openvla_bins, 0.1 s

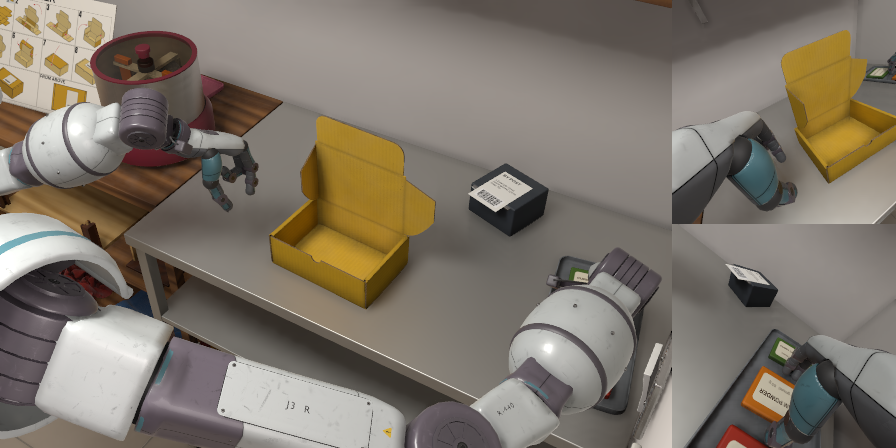R 461 176 1382, 2 74 67, 39 -62 68, 87, tips 21 4 153, 30 111 155, 6 111 154. L -192 -58 1498, 22 81 54, -67 53 -52, 22, tips 22 -29 153, 22 -88 155, 8 -54 93. Base. Camera 1085, -2 -75 -66

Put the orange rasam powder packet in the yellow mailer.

128 129 129 128 128 128 185 128 128 128 128 128 128 128 128 128 128 128 128 128 128 128 47 128 128 128 128 128 128 128 128 128 128 128 128
